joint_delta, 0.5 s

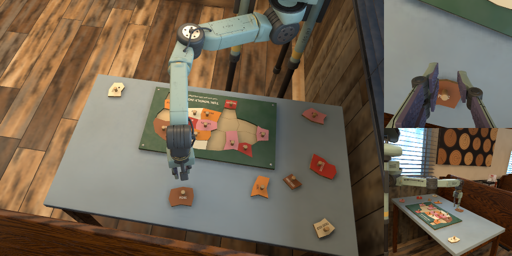R joints 65 96 -95 76 -82 87 -9, 766 -281 74, -1 0 -100, -32 95 1, 28. Torso joints 606. Base. Camera 1175 -182 1069, -51 -8 -86, -16 99 0

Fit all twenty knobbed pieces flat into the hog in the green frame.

R391481489354491495464500 B500500500
